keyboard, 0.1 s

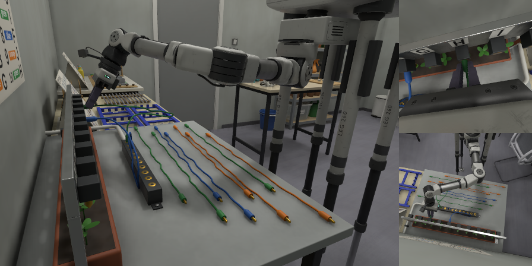R -348 195 809, -47 86 -22, -44 -1 90, 13. Base. Camera 370, 1 33 94, 100 -3 0

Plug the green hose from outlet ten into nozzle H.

> x12
